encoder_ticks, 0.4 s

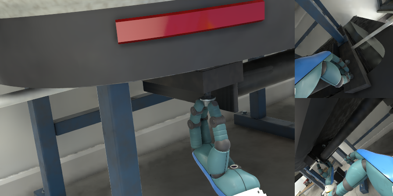R joints -25 18 -35 123 85 -15 6, 346 47 97, 12 99 0, 99 -12 0, 96, tips 15 -12 123, 21 106 124, 4 106 125. L joints 4 39 -44 89 46 80 160, 450 246 170, -1 0 100, -97 25 -1, 9, tips 16 -35 123, 23 -58 124, 6 -61 124. Torso joints 110. Base. Camera 8 667 363, 79 -56 -27, -60 -80 -11
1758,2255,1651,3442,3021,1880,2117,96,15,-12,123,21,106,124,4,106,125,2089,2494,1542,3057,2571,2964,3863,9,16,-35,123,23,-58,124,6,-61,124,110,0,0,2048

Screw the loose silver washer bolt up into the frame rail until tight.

1758,2254,1651,3444,3015,1880,2124,96,15,-12,123,21,106,125,4,106,125,2077,2214,1723,2969,2599,3068,3353,0,17,-56,115,22,-49,121,5,-50,120,109,0,0,2048
